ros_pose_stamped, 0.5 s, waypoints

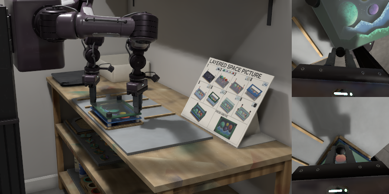R 428 -110 82, 0 0 -100, -76 -65 0, 24. L 301 108 82, 0 0 -100, -51 -86 0, 24. Base. Camera -223 -1583 609, 41 87 -28, 91 -42 0
right_pose: {position: {x: 0.4284, y: -0.1101, z: 0.0821}, orientation: {x: -0.909, y: 0.418, z: -0.001, w: 0.001}}
right_gripper: {position: 0.0237}
left_pose: {position: {x: 0.3006, y: 0.1079, z: 0.0822}, orientation: {x: -0.965, y: 0.263, z: 0.001, w: 0.002}}
left_gripper: {position: 0.0236}
base: {forward: 0.0000, left: 0.0000, turn_left: 0.000}

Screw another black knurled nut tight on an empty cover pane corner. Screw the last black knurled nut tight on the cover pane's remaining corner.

right_pose: {position: {x: 0.4278, y: -0.1086, z: 0.0824}, orientation: {x: -0.522, y: 0.853, z: -0.002, w: -0.002}}
right_gripper: {position: 0.0000}
left_pose: {position: {x: 0.3013, y: 0.1070, z: 0.0826}, orientation: {x: -0.652, y: 0.758, z: 0.001, w: -0.001}}
left_gripper: {position: 0.0000}
